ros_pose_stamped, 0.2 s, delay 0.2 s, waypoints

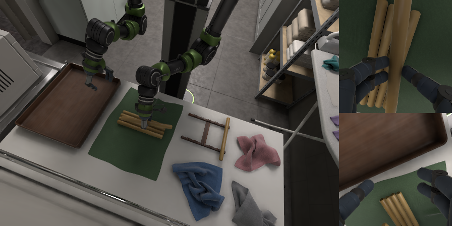R 482 -228 999, 0 0 -100, -94 35 0, 60, tips 0 -39 145, 12 38 147, -12 38 147. L 564 29 936, 4 2 -100, 98 18 4, 15, tips 0 16 145, 12 -16 147, -12 -16 146. Base. Camera 864 177 1628, -48 -8 -87, -32 94 9
right_pose: {position: {x: 0.4817, y: -0.2275, z: 0.9987}, orientation: {x: 0.572, y: -0.820, z: -0.001, w: 0.001}}
right_gripper: {position: 0.0596}
right_thumb: {thumb_x: 0.0000, thumb_y: -0.0389, thumb_z: 0.1454}
right_index: {index_x: 0.0115, index_y: 0.0378, index_z: 0.1465}
right_middle: {middle_x: -0.0115, middle_y: 0.0378, middle_z: 0.1465}
left_pose: {position: {x: 0.5640, y: 0.0287, z: 0.9357}, orientation: {x: 0.640, y: 0.768, z: 0.018, w: 0.008}}
left_gripper: {position: 0.0154}
left_thumb: {thumb_x: 0.0000, thumb_y: 0.0163, thumb_z: 0.1448}
left_index: {index_x: 0.0115, index_y: -0.0160, index_z: 0.1465}
left_middle: {middle_x: -0.0115, middle_y: -0.0163, middle_z: 0.1460}
base: {forward: 0.0000, left: 0.0000, turn_left: 0.000}

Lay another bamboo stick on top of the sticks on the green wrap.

right_pose: {position: {x: 0.4813, y: -0.2277, z: 0.9995}, orientation: {x: 0.568, y: -0.823, z: -0.005, w: -0.001}}
right_gripper: {position: 0.0598}
right_thumb: {thumb_x: 0.0000, thumb_y: -0.0392, thumb_z: 0.1449}
right_index: {index_x: 0.0115, index_y: 0.0379, index_z: 0.1465}
right_middle: {middle_x: -0.0115, middle_y: 0.0379, middle_z: 0.1465}
left_pose: {position: {x: 0.5720, y: -0.0039, z: 0.9080}, orientation: {x: 0.689, y: 0.724, z: 0.002, w: 0.005}}
left_gripper: {position: 0.0010}
left_thumb: {thumb_x: 0.0000, thumb_y: 0.0069, thumb_z: 0.1408}
left_index: {index_x: 0.0115, index_y: -0.0074, index_z: 0.1438}
left_middle: {middle_x: -0.0115, middle_y: -0.0102, middle_z: 0.1436}
base: {forward: 0.0004, left: -0.0007, turn_left: 0.000}
